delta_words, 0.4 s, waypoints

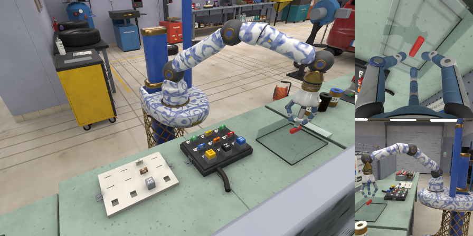R 478 478 657, -1 100 0, 47 1 -88, 38, tips 0 -27 146, 24 14 147, -23 13 147. Base. Camera 1450, -2 56 83, 100 4 0

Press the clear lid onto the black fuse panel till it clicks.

R right 10 down 8 away 4 tipaway 0 open 1t500500500i500500500m500500500 B500500500
